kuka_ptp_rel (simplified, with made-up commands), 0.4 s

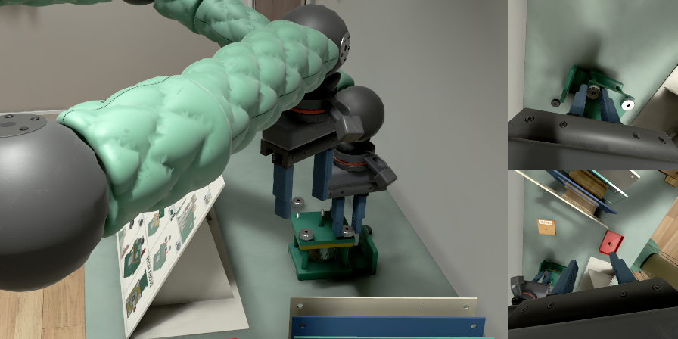R joints 100 37 -99 101 -83 85 113, 789 -111 312, 0 0 -100, -77 -64 0, 58. L joints 85 32 -103 79 88 -74 152, 911 166 97, 0 0 -100, -97 -25 0, 24. Torso joints 745. Camera 646 -1041 845, 8 88 -46, 100 -7 2

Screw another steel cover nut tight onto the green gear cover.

L: PTP_REL {A1 -0.16, A2 0.00, A3 0.07, A4 -0.04, A5 -0.15, A6 0.10, A7 -35.45}
L: GRIP(17.9)
